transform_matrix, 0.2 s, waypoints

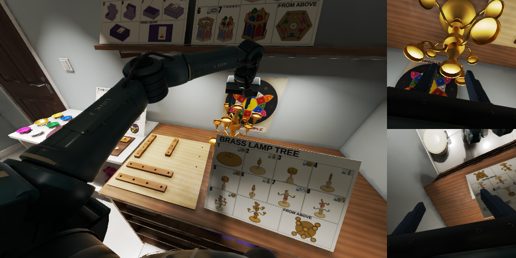R 349 -400 416, -1 0 -100, 0 100 0, 110. L 651 80 326, 37 3 -93, -10 99 -1, 56. Base. Head 25 35. Camera 110 37 557, 74 35 -58, 42 -91 0
right matrix: -1.000 0.000 -0.015 0.349 0.000 1.000 -0.002 -0.400 0.015 -0.002 -1.000 0.416; gripper: 0.110
left matrix: -0.923 -0.102 0.371 0.651 -0.098 0.995 0.030 0.080 -0.372 -0.009 -0.928 0.326; gripper: 0.056
base: 0.000 0.000 0.000
head: 0.437 0.612

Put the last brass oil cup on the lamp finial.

right matrix: -1.000 0.000 -0.014 0.349 0.000 1.000 -0.002 -0.400 0.014 -0.002 -1.000 0.417
left matrix: -0.939 -0.139 0.316 0.630 -0.137 0.990 0.027 0.102 -0.316 -0.018 -0.949 0.339
head: 0.434 0.612
